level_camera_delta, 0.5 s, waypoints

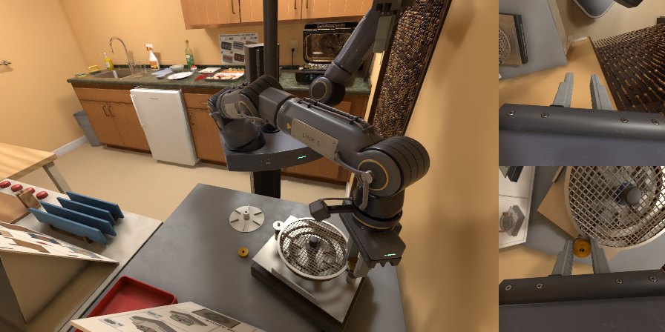R 178 406 255, 0 100 0, -8 0 100, 24. L 313 86 617, 0 100 0, 64 0 77, 24. Base. Camera 539, -3 56 83, 100 6 0

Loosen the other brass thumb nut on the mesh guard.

R502500500500381499476 L500500500
